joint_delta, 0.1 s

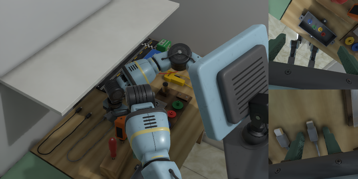R joints -40 146 54 73 111 -69 152, 630 -297 14, 0 0 -100, -85 52 0, 40. L joints 152 7 -90 77 -64 100 -108, 499 -11 277, 0 0 -100, 0 -100 0, 110. Torso joints 289. Base. Camera 446 574 1083, 8 -71 -70, -99 -11 0

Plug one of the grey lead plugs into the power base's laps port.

R501500500500500500500500
